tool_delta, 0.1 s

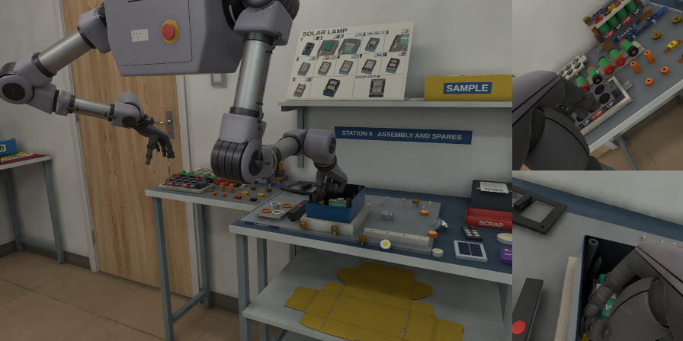R 194 366 1150, -22 96 18, 73 4 68, 0, tips 15 40 123, 21 51 124, 5 44 72, -11 40 64, -27 37 57. L -358 273 1369, 0 100 0, -49 0 -87, 96, tips 15 12 123, 26 -105 124, 5 -106 125, -16 -106 122, -40 -102 103. Base. Camera 451, -1 23 97, 100 3 0

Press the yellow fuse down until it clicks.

R500500500500500500501t500498502i500505501m500500503r500500502l500500503 L500500500t500500500 B500500500
